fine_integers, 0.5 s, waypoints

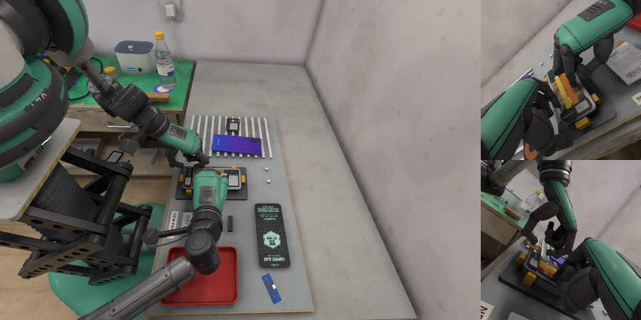R 405 5 51, -1 65 -76, 1 76 65, 0, tips 21 44 81, 17 46 124, 6 44 74, -10 40 66, -22 38 60. L 355 52 54, 0 0 -100, -100 0 0, 13, tips 17 -27 106, 17 -67 108, 6 -43 75, -10 -40 66, -21 -39 60. Base. Camera 457 -335 538, 6 65 -75, 100 -2 6
40532,461,5094,-38,-29398,-10822,0,2081,4423,8056,1746,4646,12380,608,4381,7423,-981,3998,6609,-2230,3838,5953,35506,5202,5429,22176,-22215,-67,1308,1725,-2730,10612,1744,-6726,10798,640,-4349,7456,-984,-4000,6586,-2135,-3888,5973,0,0,0

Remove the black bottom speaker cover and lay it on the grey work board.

40543,348,4335,-47,-29426,-10670,0,2079,4434,8062,1866,3688,11985,624,4367,7382,-1020,3979,6638,-2229,3839,5945,35711,5249,3929,22344,-22060,-56,1339,1728,-2707,10621,1742,-6740,10804,640,-4351,7468,-986,-4002,6577,-2105,-3892,5895,6,8,2
